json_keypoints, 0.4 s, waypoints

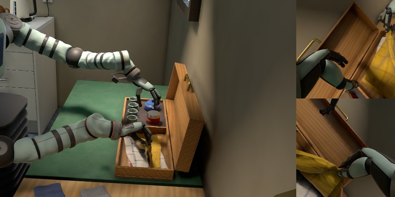R 677 -149 887, 64 9 -76, 73 23 64, 0, tips 13 31 106, 19 42 105, 3 40 106. L 675 43 941, 17 -6 -98, -93 33 -18, 50, tips 13 -8 104, 18 -71 105, 3 -71 105. Base. Camera 630 -1145 1483, 3 92 -40, 100 0 8
{"right": {"points": [600.1, -159.4, 977.8, 669.9, -151.0, 880.1, 684.5, -146.4, 893.0], "thumb": [13.1, 30.9, 105.9], "index": [18.9, 41.5, 105.3], "middle": [2.5, 40.4, 105.8]}, "left": {"points": [654.3, 50.4, 1059.3, 642.3, 54.7, 935.0, 706.9, 31.7, 947.5], "thumb": [12.6, -8.3, 104.5], "index": [18.0, -70.5, 104.9], "middle": [3.3, -70.6, 105.3]}, "base": [0.0, 0.0, 0.000]}

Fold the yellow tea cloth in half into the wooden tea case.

{"right": {"points": [610.5, -159.8, 970.3, 690.7, -145.1, 881.8, 703.2, -139.1, 896.3], "thumb": [14.2, 50.1, 99.1], "index": [16.4, 30.2, 100.2], "middle": [3.7, 34.3, 102.5]}, "left": {"points": [669.3, 62.2, 1068.1, 657.3, 67.7, 943.8, 720.1, 39.2, 956.3], "thumb": [12.7, -8.0, 104.5], "index": [18.0, -70.7, 105.0], "middle": [3.3, -70.8, 105.3]}, "base": [-0.1, 0.0, 0.000]}
